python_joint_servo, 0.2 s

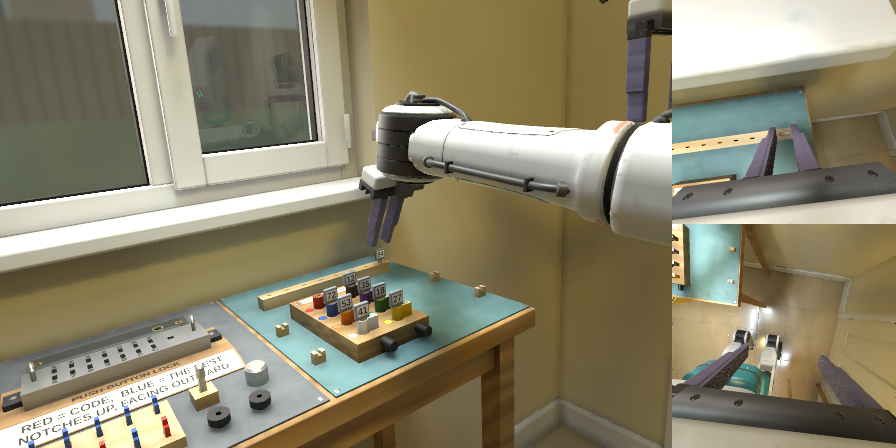R joints 143 47 -94 107 -43 111 -112, 304 -205 1145, 0 0 -100, 0 -100 0, 128. L joints 98 8 -92 52 -101 76 -133, 694 66 930, 42 0 -91, 0 -100 1, 27. Torso joints 279. Base. Camera -37 627 1174, 83 -52 -22, -55 -83 -9
right.servo_j([2.498, 0.821, -1.644, 1.868, -0.755, 1.935, -1.960])
right.gripper.move(0.128)
left.servo_j([1.702, 0.135, -1.609, 0.912, -1.764, 1.320, -2.328])
left.gripper.move(0.027)
torso.move(0.279)
base.move(0.000, 0.000, 0.000)

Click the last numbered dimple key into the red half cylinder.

left.servo_j([1.685, 0.141, -1.618, 0.928, -1.775, 1.304, -2.314])
